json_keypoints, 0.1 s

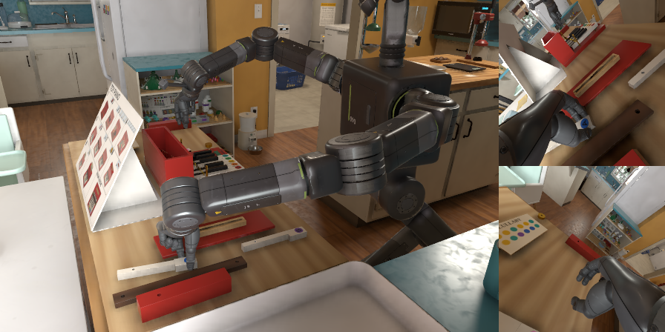R 561 -418 953, 0 0 -100, 26 -96 0, 30, tips 16 24 124, 24 69 125, 6 69 126, -10 40 66, -21 39 60. L 598 288 889, 0 0 -100, -10 100 0, 19, tips 16 -30 126, 22 -63 126, 3 -64 127, -10 -40 67, -21 -39 59. Base. Camera 617 968 1416, -19 -89 -42, -98 21 1
{"right": {"points": [560.4, -418.4, 1072.9, 554.1, -393.8, 953.0, 567.3, -442.1, 952.9], "thumb": [15.5, 24.3, 124.1], "index": [23.6, 69.4, 125.1], "middle": [6.4, 69.4, 125.7], "ring": [-9.6, 40.2, 65.8], "little": [-20.6, 39.0, 59.6]}, "left": {"points": [598.6, 287.8, 1009.4, 596.3, 307.4, 889.5, 600.0, 269.1, 889.4], "thumb": [15.8, -30.2, 125.6], "index": [22.3, -63.3, 126.1], "middle": [2.9, -64.2, 126.8], "ring": [-9.9, -40.1, 66.6], "little": [-21.0, -38.6, 59.3]}, "base": [0.0, 0.0, 0.000]}

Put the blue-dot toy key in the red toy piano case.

{"right": {"points": [560.6, -418.4, 1072.8, 554.4, -393.8, 952.9, 567.6, -442.1, 952.8], "thumb": [15.4, 24.3, 124.0], "middle": [5.5, 69.1, 125.7], "ring": [-9.6, 40.2, 65.5], "little": [-21.1, 38.9, 60.0]}, "left": {"points": [596.6, 286.4, 1027.1, 594.7, 299.1, 907.1, 597.1, 274.3, 907.0], "thumb": [13.8, -35.2, 123.1], "index": [19.8, -58.8, 124.6], "middle": [3.3, -58.2, 124.9], "ring": [-10.0, -40.3, 66.7], "little": [-20.7, -38.6, 59.3]}, "base": [0.0, -0.2, 0.000]}
